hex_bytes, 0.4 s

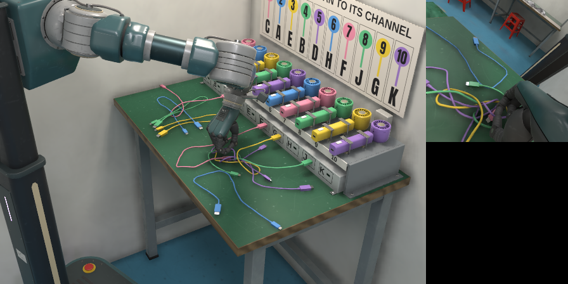R 47 871 1264, 16 99 -4, -72 9 -69, 0, tips 17 40 105, 20 49 107, 7 45 63, -10 43 56, -22 42 51. Base. Camera 892, 0 55 83, 100 0 0

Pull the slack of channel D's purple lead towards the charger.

80E779846800800800FF4800800800800800800800800800800800800800800800800800800
